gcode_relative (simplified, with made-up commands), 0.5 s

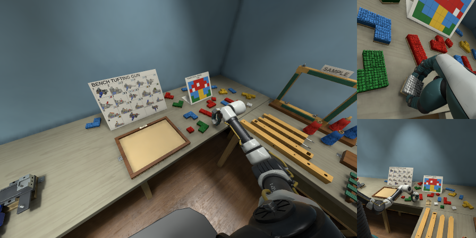R 524 -544 38, 0 0 -100, 96 -29 0, 34, tips 15 23 124, 23 72 125, 6 72 125, -10 40 64, -21 39 57. Base. Head -26 38. Camera 123 -43 600, 64 -34 -69, -43 -90 4

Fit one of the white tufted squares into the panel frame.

G91 G1 X13.1 Y60.8 Z47.0 A-0.1 B0.0 C4.5 S19.2
M100 (index) -0.2 -1.2 -0.5
M100 (middle) 0.1 -2.3 -1.1
M100 (ring) 0.1 -0.1 -4.5
M100 (little) 0.1 0.9 -3.8
